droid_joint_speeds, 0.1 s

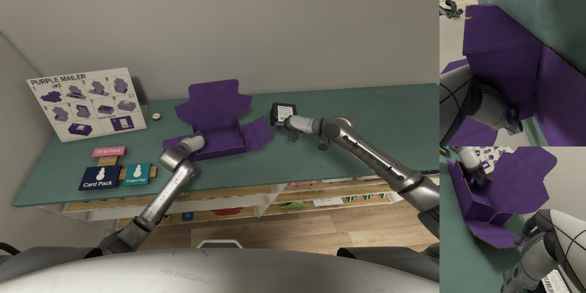R joints 17 55 -29 106 78 -40 -33, 611 -289 95, 24 19 -95, 53 80 29, 30, tips 14 18 122, 17 83 123, 7 47 80, -11 43 71. L joints 5 12 -31 98 -4 -30 -56, 644 123 43, 86 25 -45, -27 96 3, 0, tips 18 -42 122, 20 -56 123, 7 -49 67, -11 -46 60. Torso joints 867. Base. Head 0 55. Camera 125 -2 704, 57 0 -82, 0 -100 0

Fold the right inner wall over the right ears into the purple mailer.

[0.36, -0.29, -0.02, -0.94, 0.93, -0.19, -1.29, 0.71, 0.000, 0.000, 0.000, 0.000, 0.000, 0.000, 0.000, 0.000, 0.000, 0.000, 0.000, 0.000, 0.00, 0.00, 0.00, 0.00, 0.00, 0.00, 0.00, 1.00, 0.000, 0.000, 0.000, 0.000, 0.000, 0.000, 0.000, 0.000, 0.000, 0.000, 0.000, 0.000, 0.000, 0.000, 0.000, 0.00, 0.00, 0.00]
